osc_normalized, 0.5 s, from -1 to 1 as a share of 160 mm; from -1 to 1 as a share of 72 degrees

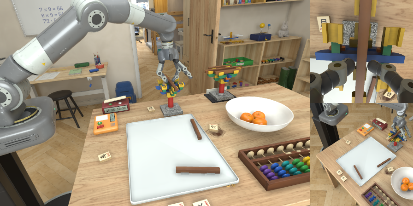R 760 102 208, 4 1 -100, 97 -25 4, 19, tips 0 -22 175, 30 113 167, 0 20 178, -30 111 168. Base. Camera 276 -743 552, 37 81 -45, 89 -44 -7

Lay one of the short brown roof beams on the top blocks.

[-0.002, -0.481, 0.290, -0.001, -0.003, -0.025, 0.70, 0.000, -0.011, 0.000, 0.000, 0.048, -0.040, 0.000, 0.010, -0.001, 0.000, 0.055, -0.042, 0.000, 0.000, 0.000]
